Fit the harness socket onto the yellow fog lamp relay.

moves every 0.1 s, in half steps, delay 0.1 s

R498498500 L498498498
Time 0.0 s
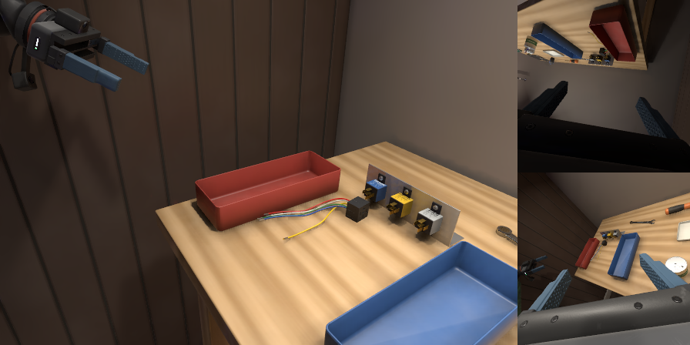C528 R537512258517539591583543466110e514502083 L452534393589546494505504600110e332557304

L507500497506504501500
L519502495516510503500
L542508492533518506500
L565514488551530509495
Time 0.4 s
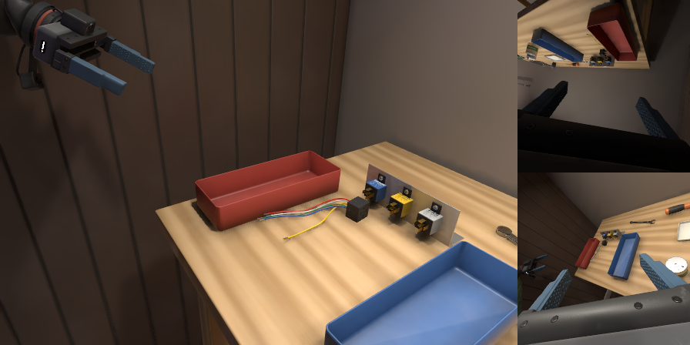C528 R537512258517539591583543466110e514502083 L457535392587549493513491599110e332555307

L582518485561540513500
L586518487563544514489
L588518486565550514500
R496496497 L586518485565554514494
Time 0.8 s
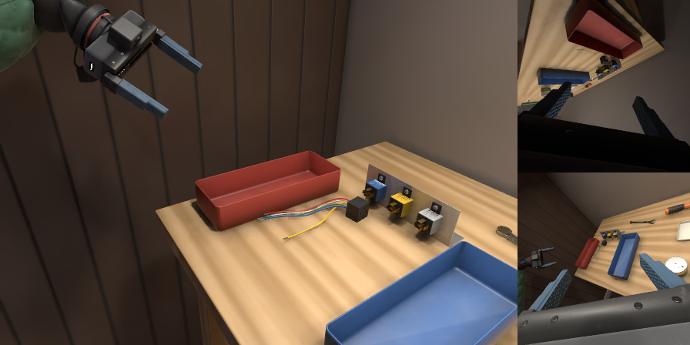C528 R537512258517539591583543466110e514502083 L476540389579561491545452575099e337549322

L584518485563556512500
L582518487561558511492
L583518489559562513500
L583518489559564513492
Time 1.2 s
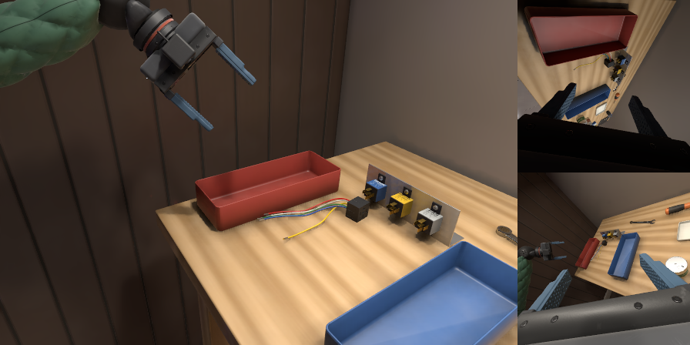C528 R537512258517539591583543466110e514502083 L495545387568572490573434520085e348539338

L579520488555566512500
L575520489553568512491
L573518491549570511500
L571518491547574511493
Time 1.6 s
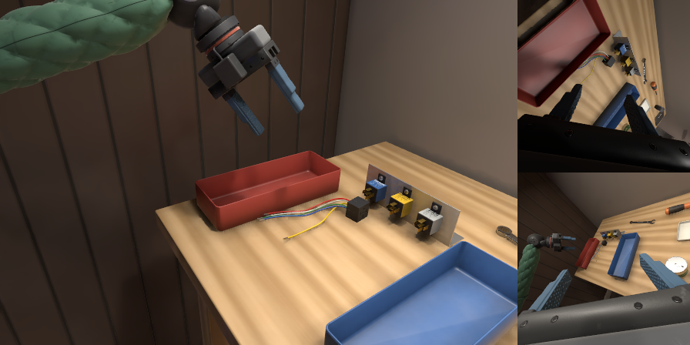C528 R537512258517539591583543466110e514502083 L512551385556582489572446456068e363529350

L571520491545578510500
L565524492543580512494
L560526493539582511500
L558526492535582510497
